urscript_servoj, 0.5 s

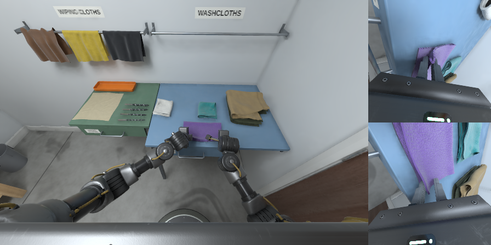R joints 7 6 -25 101 34 -65 84, 568 -215 828, 67 -8 -74, 74 -2 67, 23. L joints 28 6 -57 85 5 -62 -40, 590 -18 828, 66 -21 -72, 74 -1 68, 10. Torso joints 813. Base. Head 0 50. Camera 127 0 1504, 64 0 -77, 0 -100 0
servoj([0.1286, 0.1011, -0.4306, 1.7668, 0.5931, -1.1417, 1.4622]) # right
rq_move(203) # right
servoj([0.4866, 0.0963, -0.9961, 1.4818, 0.0924, -1.0855, -0.6924]) # left
rq_move(232) # left
set_torso([0.813])
set_base([0.000, 0.000, 0.0000])
set_head([-0.0003, 0.8781])

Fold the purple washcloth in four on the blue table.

servoj([0.0994, 0.1345, -0.4933, 1.8369, 0.6860, -1.1373, 1.4372]) # right
rq_move(187) # right
servoj([0.4699, 0.1534, -1.0620, 1.5949, 0.1702, -1.1203, -0.6963]) # left
rq_move(192) # left
set_base([0.000, 0.000, 0.0005])
set_head([0.0020, 0.8781])
